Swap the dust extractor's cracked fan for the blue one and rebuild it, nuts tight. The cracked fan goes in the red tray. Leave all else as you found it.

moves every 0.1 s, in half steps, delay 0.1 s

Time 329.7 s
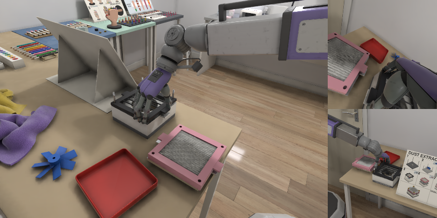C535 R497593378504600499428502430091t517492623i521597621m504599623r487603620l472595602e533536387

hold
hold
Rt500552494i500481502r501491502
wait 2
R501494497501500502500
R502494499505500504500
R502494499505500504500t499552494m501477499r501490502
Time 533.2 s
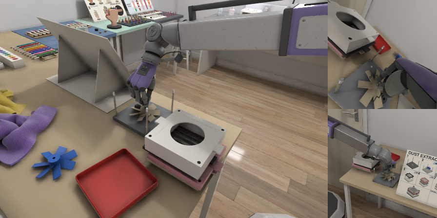C535 R487597396500600501460501409000t517543621i523553621m506546621r491530572l483531563e515541408

R500500500499394498500
R499496498499422498500
R499490498499466498500
R502484499500492500500m500499500r500500499l500501502
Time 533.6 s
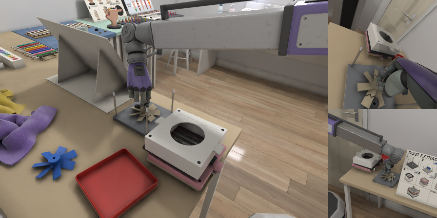C535 R487597397500600500528500404000t518543621i523553621m506546621r491530572l483531563e497541409

R502480499m500501500
R503478501t499507498i499497499l501500501
R503482501t499508497m500500499r500500498l501500500
R503488501t499509496i499496498m500499499r500499497l501500499
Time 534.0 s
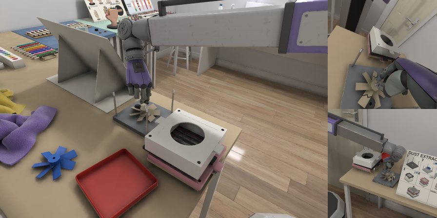C535 R487593396500600500531500405000t517544621i523554621m506547621r492530572l482531564e496538408

Rr500499496l501500498
Rt498501500i500499500m500502502r500499496l501500497
Rr500500497l501500499
Rt499500500r500500499l501500501
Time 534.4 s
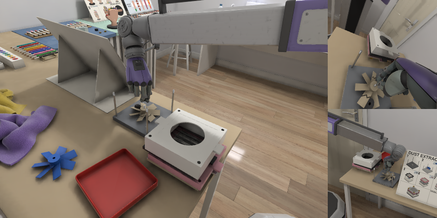C535 R487592396500600500531500405000t517545621i524555621m506547621r492529569l483531561e496537408

Rt499497499i500501500m500505501r500500501l501500502
Rt499488501i501509502m500515502r500500503l500500502
Rt498479501i501516502m501526503r499501507l499502508
Rt499480501i500517501m500522500
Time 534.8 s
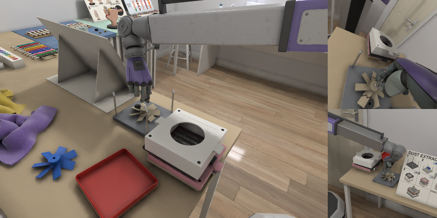C535 R487592396500600500531500405000t517541621i524557622m506553622r492529570l483531562e496537408

Rt499488500m500512499r499502506l500501506
Rl500501504
Rl500500502
hold
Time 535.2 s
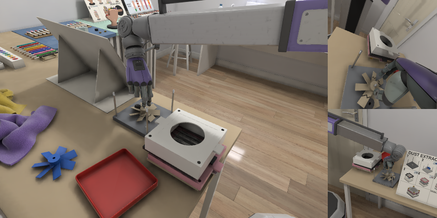C535 R487592396500600500531500405037t515522622i524574623m506573623r491531578l481532570e496537408

Rl501500501
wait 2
R502504499
R502512499
R503518501
R503520501
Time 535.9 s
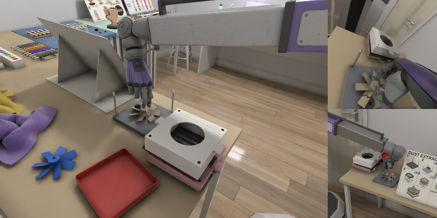C535 R487594396500600500531500405037t515522622i524574623m506573623r491532579l482532571e496540408

R503514501
R502506499
R502502499
hold
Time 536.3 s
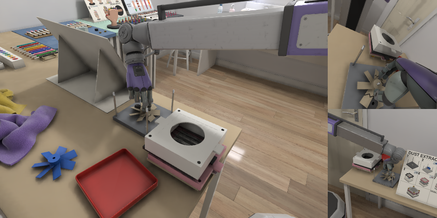C535 R487597396500600500531500405037t515522622i524574623m506573623r491532579l482532571e496542408

hold
hold
R503496501500504500500t500503500i500498500m500497500
R503494501500514500500i499500500m500499500
R503496501500548500500t500509498i499496500m500495499r500499497l501500498
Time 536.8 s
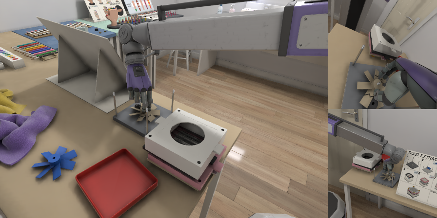C535 R487597396500600500530500405036t515522622i524573623m506573623r491532579l482532571e496542408

R503498501500584500500t500501500i500499500m500499500r500500499l500501500
R503498501500602500500t500502500m500498500
R503496501501606502500t500497501i500499500m500501500
R503496498499606503500i500499500
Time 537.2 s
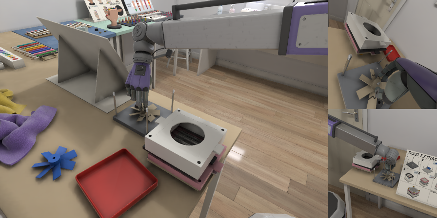C535 R487597397501600500479501402029t515527621i524571623m506570623r491531578l482532570e509541410

R503498498499608503500m500501500l501500501
R503498501501608502500
R503496501501606502500
R503498498501606502500
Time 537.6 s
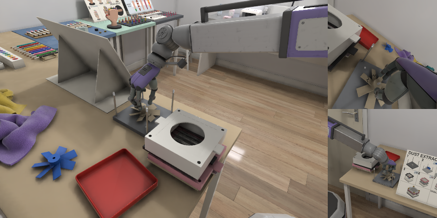C535 R487597397501600499416501445030t515525622i524570623m506571623r491532578l482532570e527541401

R503498498503604501500
R502496499504600502500
R502496499504596502500
R501496497503592501500
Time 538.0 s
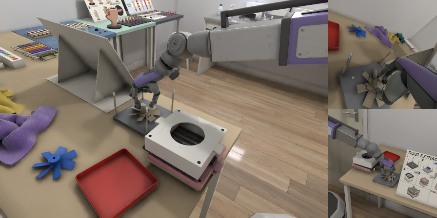C535 R487597397501600499404501526031t515525622i524570623m506571623r491532578l482532570e535540379

R499498498503592501500
R500498500503594501500
R500498500504600500500
R501496502503606498500
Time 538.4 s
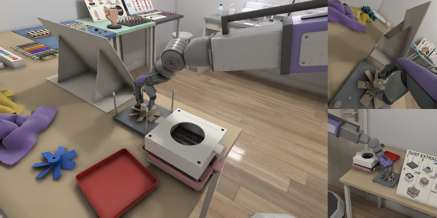C535 R487597396500600498434501575031t515525622i524570623m506571623r491532578l482532570e530540368

R501496502503606498500
R501498502503606498500
R500498500502606499500
R500496500501608497500
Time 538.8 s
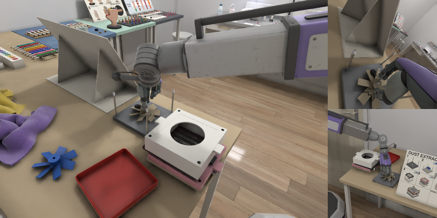C535 R487597397499600499505501600031t515525622i524570623m506571623r491532578l482532570e513540361

R500498500501608497500
R500500500501606497500
R501498502499606498500
R501498502498586497500
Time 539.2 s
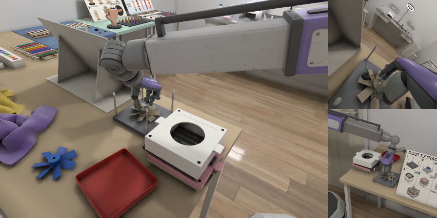C535 R487597396499600501574501567031t515525622i524570623m506571623r491532578l482532570e493541367

R501498502498546497500
R503498501
hold
hold
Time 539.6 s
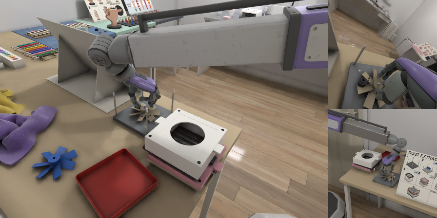C535 R487597396500600500595500533031t515525622i524570623m506571623r491532578l482532570e485542375

Rt500503500i500499500m500498500
Rt500505500i500497500m500496500
Rm500496500
Rt500504500i500497500m500496500
Rt500504500i500497500m500496500
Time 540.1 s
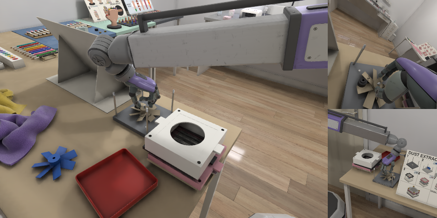C535 R487597396500600500594500533024t515529622i524568623m506568623r491532578l482532570e485542375

Rt500504500i500497500m500496500
Rt500504500i500497500m500496500
Rt499504500i500496500m500496500
Rm500496500
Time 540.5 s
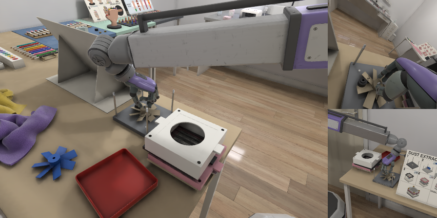C535 R487597396500600500594500533015t516534622i524565623m506563623r491532578l482532570e485542375

Rt500503500i500496499m500496500
Rt500504500i500496499m500496500
Rt500504500m500496500
Rt500504500i500499500m500496500
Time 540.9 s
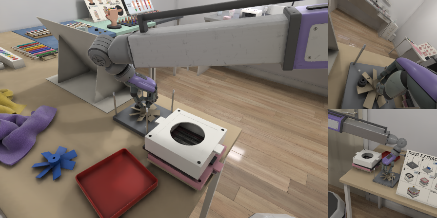C535 R487597396500600500594500533007t515537622i524560622m506558623r491532578l482532570e485542375

Rt500499500i500501500m500496500
Ri500501500m500496500
hold
Rm500498500
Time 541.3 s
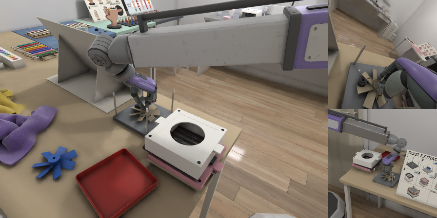C535 R487597396500600500594500533003t515538622i524559622m506553623r491532578l482532570e485542375

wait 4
Rt501506498i500503501m500497499l501500500
Rt501511496i499500500m499495498r500499496l501499496
Rl502499496
R503496501500480500500r500499496l502499496
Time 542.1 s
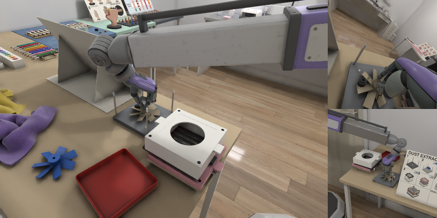C535 R487598396500600500594500533000t515540621i523561622m506549622r491531577l482532568e485542375

R504496502500440500500t501510496i500498499m500497498r500499496l502500496
R505496501501408502500t501511495i500497499m500497498r500499496l501499496
R505498501501394502500t501508497i500499500m500499499r500499496l501499496
R505498501500392500500t500504499i500502501m500501501r500499496l500500497
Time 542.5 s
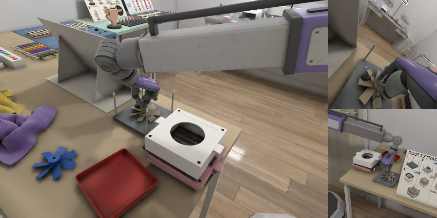C535 R486597396500600499569501572000t516542620i523558621m506546620r491530573l483531563e491541368

R505496501501392502500t500504499r500499496l500501500
R505498501501394502500r500500498l500501502
R505498501501392502500l500500503
R504498502501390502500t499505498r500501500l500500503
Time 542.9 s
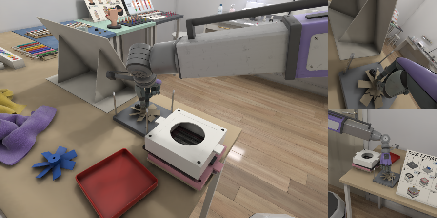C535 R487597396501600499488501599000t517542621i523560622m505546621r491529571l483531562e516540361

R504498502501392502500l500500503
R505498504500396504500
R505498504500404504500r500500499
R503498505499410503500
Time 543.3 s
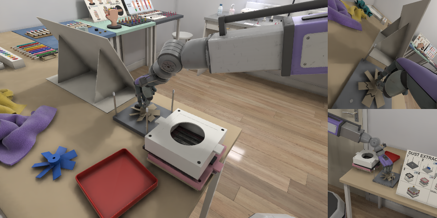C535 R487597396501600499429501570000t518544620i523560622m505546621r492530572l483531563e529540368

R503498505499410503500
R500498504499408503500
R500498504499404503500
R500498504498396501500
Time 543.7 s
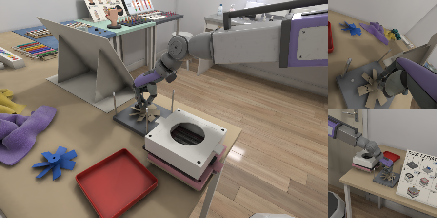C535 R487597396501600501401501512000t518545620i523560622m505546621r492530572l483531564e535540381

R500498504498392501500i500499500
R499498503497392502500t498503499
R499500503497392502500t498504498i500498499m500500499l501500500
R499500503497392499500t498506498i500498499m500498499r500499497
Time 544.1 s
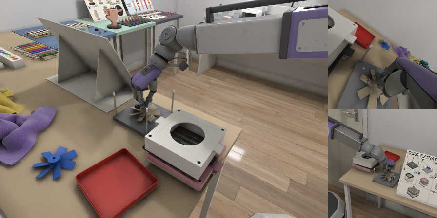C535 R487597396500600501421501439000t518546620i523559622m505546621r492530572l483531564e528540399

R498500501499392498500t498507497i500497499m500497499l501500499
R498498501497394499500t498507497r500499496l501500499
R498498501497392499500t498508496i500497499m500497499l501500499
R497498499499392498500t498509496r500500496l501501499
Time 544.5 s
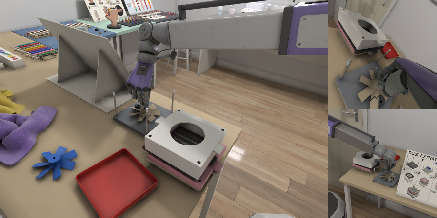C535 R488597397500600500487500401000t519547619i523558622m506544620r492529570l483530562e510541410

R499496498499422498500t498510495i499496499m500497498l501501499
R498490497499466498500t498511495r500500496l501500499
R501484497t498512494i499495499m499497498r500500496l501500499
R501478497t499513493i499494498r500500496l500500498
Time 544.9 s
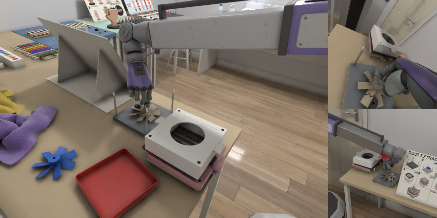C535 R487596397500600500531500405000t519547619i523558622m506542619r492529567l483531559e496541409

R502478499m500499499
R500480500t500510495i499494498r500500497l500500499
Rt499501500i500498500m501504502r500499497l501500497
R503494501t497490504i501506501m501509504r500499501l501500501
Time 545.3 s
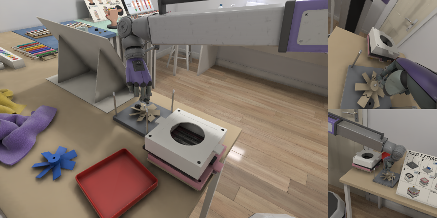C535 R487592396500600500531500405000t518550618i523559622m506543619r492529564l483531557e496538408

Rt497493504i501502501r499502514l499502514
Ri500498499
Rt497492502i500494499m500509503
Rt497488502i500499500m501513503l500501504
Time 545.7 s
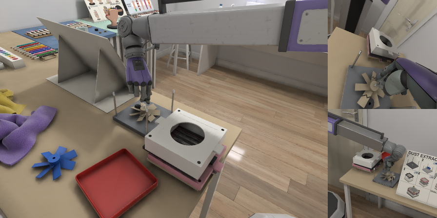C535 R487592396500600500531500405000t518547620i524560622m506547621r492530577l482532568e496537408

Rt497485501i500504501m501516502
Rt499486500i500509501m500514500
Rt500488500i500510500m500512499
Rt500488500i500511500m499511500
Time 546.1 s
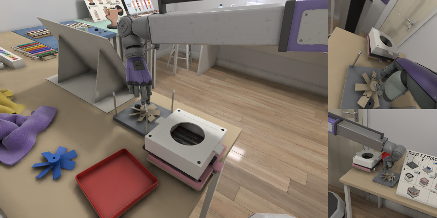C535 R487592397500600500531500405019t515531622i524565623m507565623r491531578l482532570e496537408

Rm500507500
hold
hold
hold
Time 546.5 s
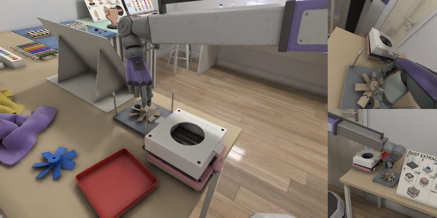C535 R487592397500600500531500405037t515521622i524574623m506573623r491531578l482532570e496537408

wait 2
R502504499
R502512499
R503518501
R503520501
